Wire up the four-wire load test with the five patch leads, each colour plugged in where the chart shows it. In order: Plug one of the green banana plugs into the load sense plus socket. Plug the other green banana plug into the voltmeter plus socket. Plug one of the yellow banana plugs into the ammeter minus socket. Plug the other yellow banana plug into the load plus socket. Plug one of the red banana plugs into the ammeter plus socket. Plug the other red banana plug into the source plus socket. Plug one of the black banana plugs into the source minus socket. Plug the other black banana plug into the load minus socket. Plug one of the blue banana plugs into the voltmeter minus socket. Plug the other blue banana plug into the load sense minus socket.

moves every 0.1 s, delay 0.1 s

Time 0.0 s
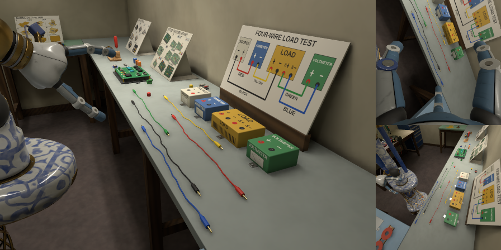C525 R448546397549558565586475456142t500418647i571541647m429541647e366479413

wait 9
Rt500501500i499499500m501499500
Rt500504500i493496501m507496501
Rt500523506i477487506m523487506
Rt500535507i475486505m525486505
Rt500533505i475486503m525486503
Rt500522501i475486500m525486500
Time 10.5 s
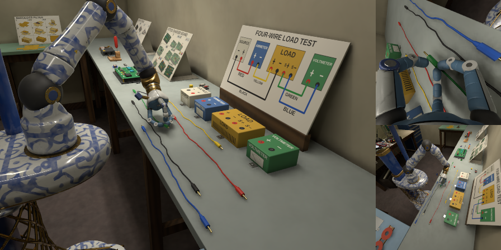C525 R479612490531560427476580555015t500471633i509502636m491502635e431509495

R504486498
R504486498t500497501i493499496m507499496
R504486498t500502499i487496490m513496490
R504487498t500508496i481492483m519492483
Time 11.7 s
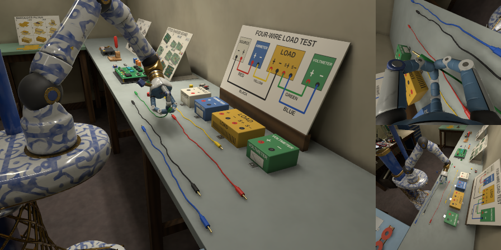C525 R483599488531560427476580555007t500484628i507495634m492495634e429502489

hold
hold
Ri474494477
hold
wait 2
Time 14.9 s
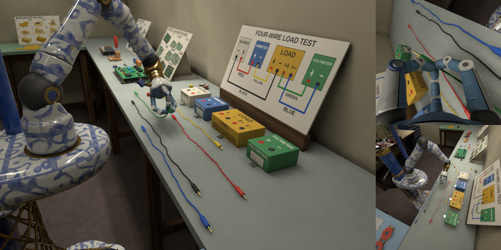C525 R483599488531560427476580555006t500484628i507495635m492495635e429502489

hold
hold
R504497499502502495500
R509493498504505489500
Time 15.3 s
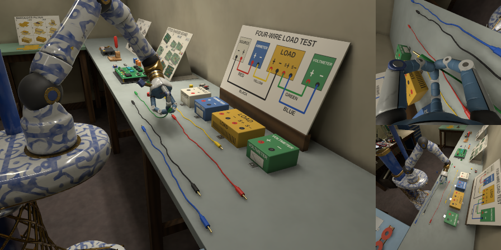C525 R483599488531560427476580555006t500484628i507495635m492495635e429502489

R513490497507508484500
R516489497509509481500
R519487497511511478500
R521485497513512476500
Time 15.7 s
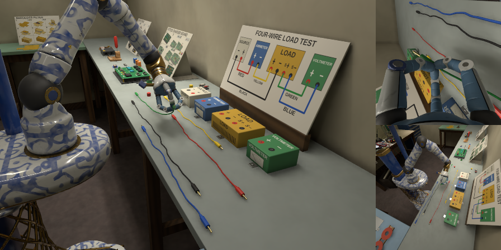C525 R489595487538560429504575566006t500484628i507495635m492495635e428501488

R521484497514512475500
R522484496515512474500
R522485496516512475500
R522484496516512476500
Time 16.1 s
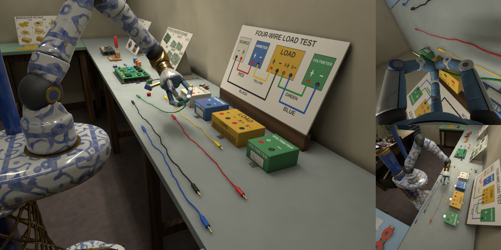C525 R497589486546559433537556575006t500484628i507495635m492495635e425498485

R521484496516512476500
R521485496517512476500
R521485496518511477500
R521485496519510477500
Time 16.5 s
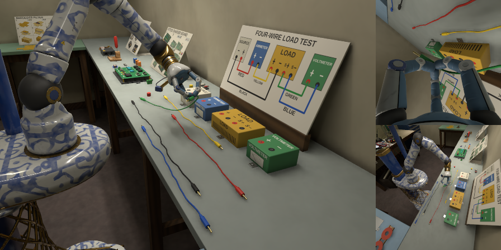C525 R508582484556557439566514574006t500484628i507495635m492495635e423495483

R522485496520510477500
R522487496520511478500
R523492496521510479500
R524496495521510479500
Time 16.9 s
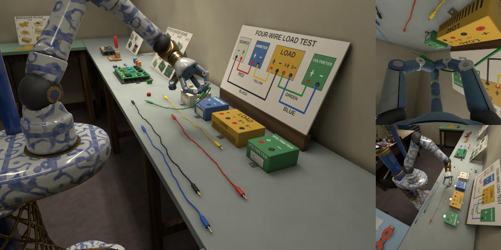C525 R518576483565554446575470560006t500484628i507495635m492495635e422494481

R524499494522509479500
R525501495523508479500
R525503494523508480500
R525503494524508481500
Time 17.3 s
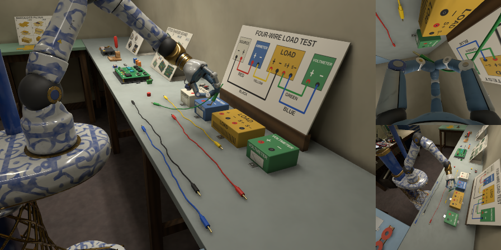C525 R529576481574550454566433533006t500484628i507495635m492495635e423495483

R524502494525507482500
R524503494524506483500e503512514
R524508494522505485500
R523513495518504488500
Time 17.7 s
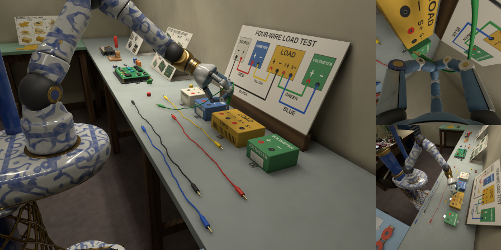C525 R539578478581545462548412499006t500484628i507495635m492495635e425499488

R517516495511502493500
R511515496505501497500
R506511498
R504507499
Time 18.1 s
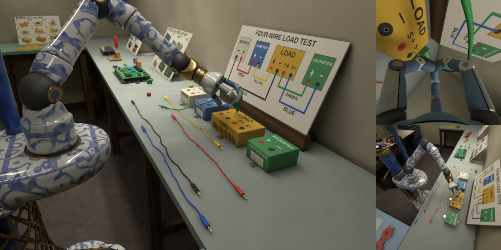C525 R546584476584543465540410485006t500484628i507495635m492495635e429507494

R502503499
R501501499
hold
hold
hold
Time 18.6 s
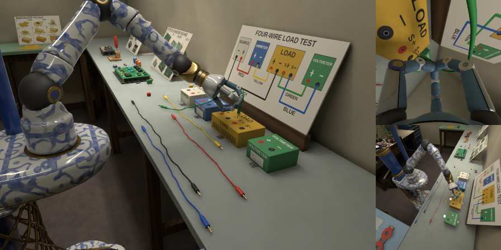C525 R547585476584543466540410485006t500484628i507495635m492495635e430509495

R497502498501500499500
R495505496
R495507495501500500500
R496507496501500500500
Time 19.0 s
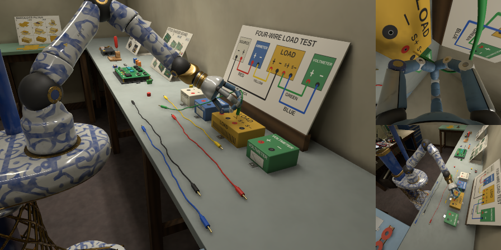C525 R545587475584542466539409484006t500484628i507495635m492495635e429509496

R497507497501500500500
R499505499
R500504500
R500504500
